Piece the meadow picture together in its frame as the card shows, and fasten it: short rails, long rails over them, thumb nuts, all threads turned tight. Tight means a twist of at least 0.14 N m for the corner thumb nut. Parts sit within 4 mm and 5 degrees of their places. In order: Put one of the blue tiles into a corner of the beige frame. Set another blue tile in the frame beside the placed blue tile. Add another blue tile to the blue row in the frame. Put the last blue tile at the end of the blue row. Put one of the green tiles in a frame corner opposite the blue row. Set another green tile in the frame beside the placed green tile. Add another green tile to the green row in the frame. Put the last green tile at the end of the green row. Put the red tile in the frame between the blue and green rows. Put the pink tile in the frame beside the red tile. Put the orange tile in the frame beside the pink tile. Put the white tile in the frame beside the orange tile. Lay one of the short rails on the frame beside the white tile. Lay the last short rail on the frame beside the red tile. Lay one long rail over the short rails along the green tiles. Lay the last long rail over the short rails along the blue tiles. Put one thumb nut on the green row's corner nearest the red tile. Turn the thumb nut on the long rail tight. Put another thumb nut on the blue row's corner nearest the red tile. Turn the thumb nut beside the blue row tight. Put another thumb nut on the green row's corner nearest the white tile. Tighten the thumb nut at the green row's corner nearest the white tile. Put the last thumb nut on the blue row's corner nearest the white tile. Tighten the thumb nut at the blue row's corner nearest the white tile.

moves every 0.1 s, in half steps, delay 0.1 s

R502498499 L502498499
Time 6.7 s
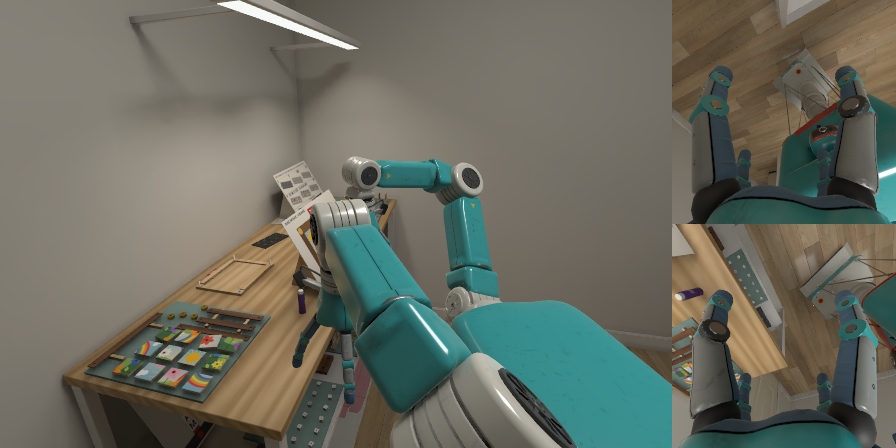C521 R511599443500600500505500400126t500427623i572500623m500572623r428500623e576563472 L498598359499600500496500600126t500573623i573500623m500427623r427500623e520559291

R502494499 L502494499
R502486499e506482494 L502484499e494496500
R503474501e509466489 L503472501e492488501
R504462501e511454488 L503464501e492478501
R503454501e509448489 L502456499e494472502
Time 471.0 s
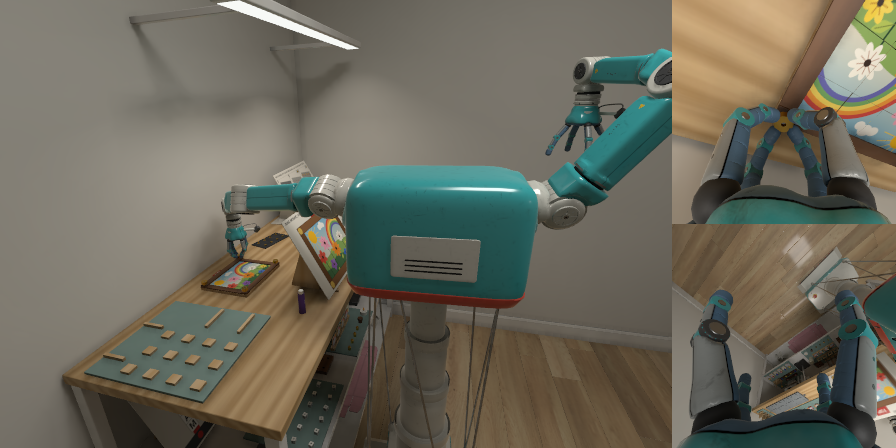C521 R670550504500600500403500524126t500427623i572500623m500572623r428500623e669506431 L394657585500600500572500431016t500515622i515500622m500485622r486500622e424581523

L501496499500538500500
hold
hold
hold
Lm499510495
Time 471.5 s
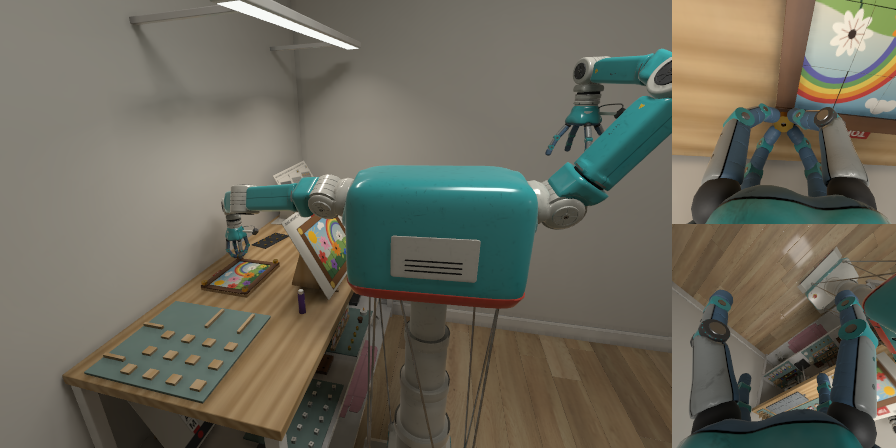C521 R670550504500600500403500524126t500427623i572500623m500572623r428500623e669506431 L394658585500600500553500415016t500515622i515500622m500485622r486500622e424581523

hold
L500494500
hold
hold
hold
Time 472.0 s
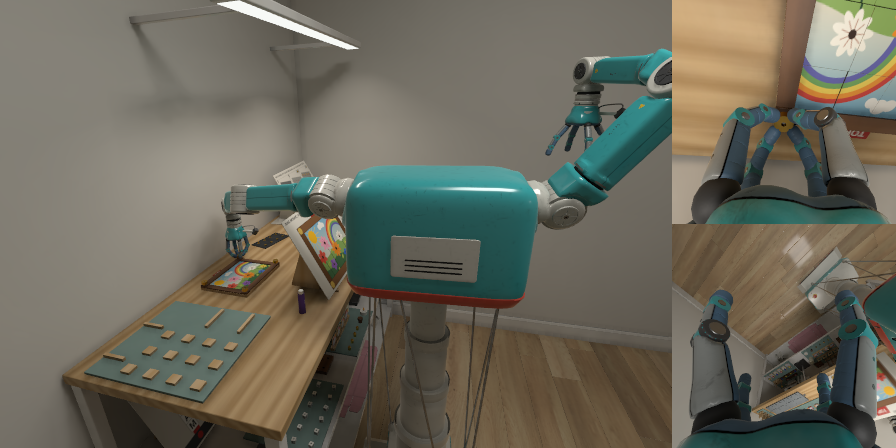C521 R670550504500600500403500524126t500427623i572500623m500572623r428500623e669506431 L394657585500600500554500416016t500515622i515500622m500485622r486500622e424581523

L500496500500498500500t500496499i495500498m500505498r505500498
L501496499500486500500t500499500i499500500m500501500r501500500
L501496499500446500500t500501500i502500500m500498500r499500500
L500496500500408500500t500503500i503500500m500497500r497500500
L500496500500390503500t500502499
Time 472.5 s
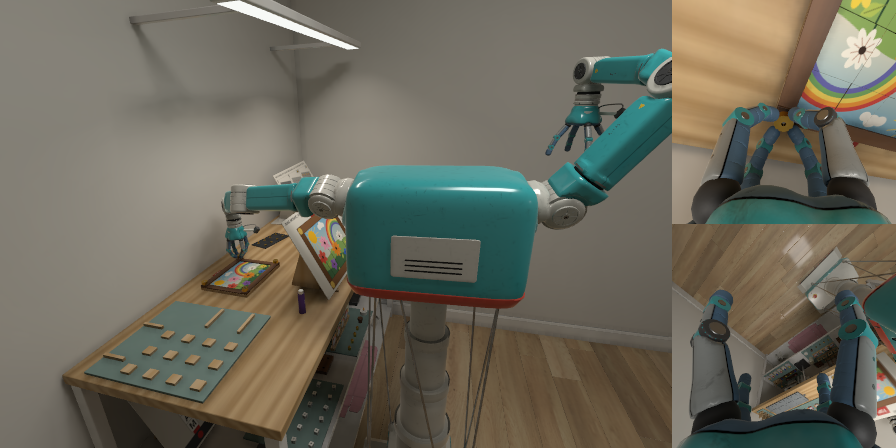C521 R670550504500600500403500524126t500427623i572500623m500572623r428500623e669506431 L394657585500600500575500434019t500516623i517500622m500484622r484500622e424581523

L501498499500384503500
L499498499500382500500i499500500m500500499
L499498499500384500500t500501500i501500500m500499500r499500500
L501498499501384501500t500502501m500498501r498500501
L500496500501384501500
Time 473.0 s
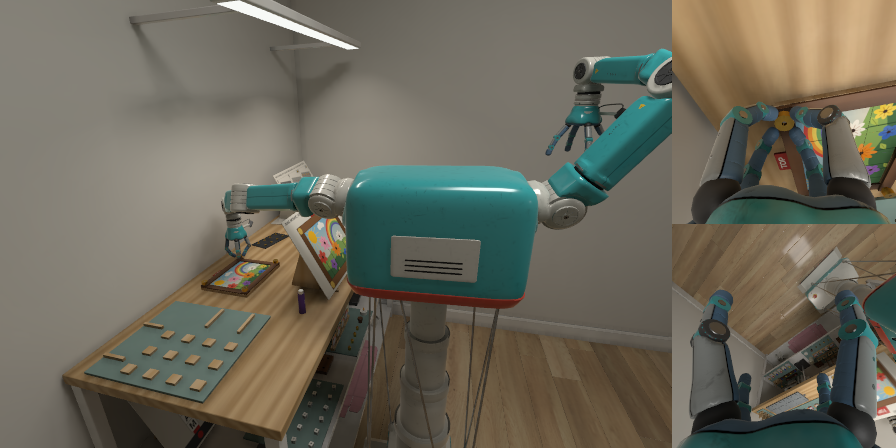C521 R670550504500600500403500524126t500427623i572500623m500572623r428500623e669506431 L394657585500600500594500533022t500518622i518500622m500482621r482500622e424581524

L499496499500384500500i501500501
L501498499499382501500t500501500i501500501r499500500
L501498499499384501500r499500500
L500496500501384501500i501500500m500499500
L499498499501382501500
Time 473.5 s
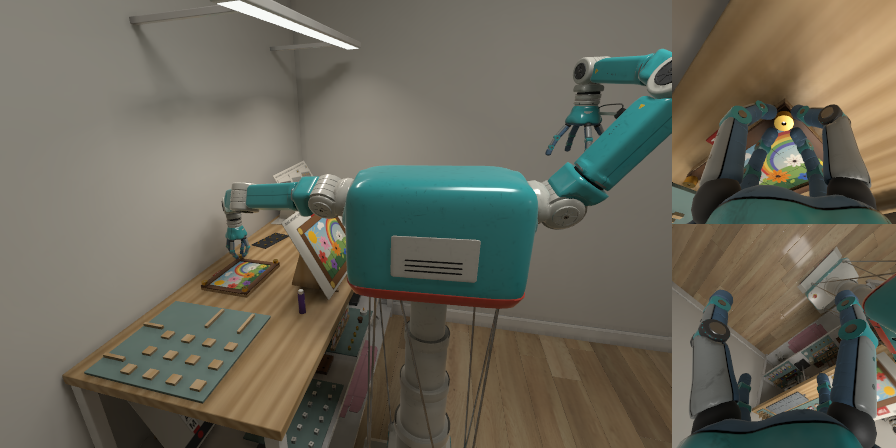C521 R670550504500600500403500524126t500427623i572500623m500572623r428500623e669506431 L394657585500600500515500599026t500520623i520500623m500481623r480500623e424580524

L500498497500382500500
L500498500500384500500
L500498500499384501500
L500498500499384501500
L500498500500384503500
